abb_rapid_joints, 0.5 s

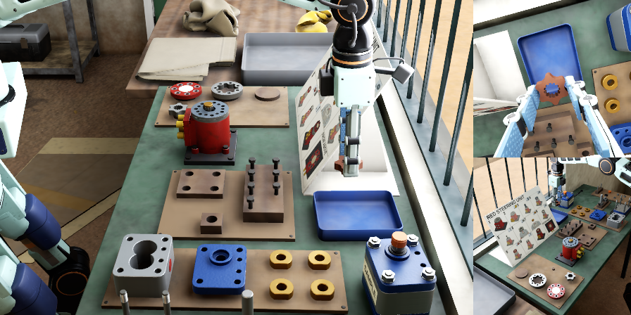R joints 19 65 -10 40 10 73 -12, 680 -262 962, 5 -1 -100, -23 -97 0, 44. Torso joints 401. Base. Camera 314 -1095 1527, 16 83 -53, 98 -21 -2
MoveAbsJ [18.6,65.1,-10.4,40.0,10.3,72.7,-12.5], vmax, fine, tool0;
g_MoveTo 43.5;
Set_torso [401.0];
Set_base [0.0,0.0,0.0];

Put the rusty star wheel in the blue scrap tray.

MoveAbsJ [18.6,68.7,-10.1,40.2,10.3,69.6,-12.5], vmax, fine, tool0;
g_MoveTo 33.2;
Set_base [-0.1,0.1,0.0];
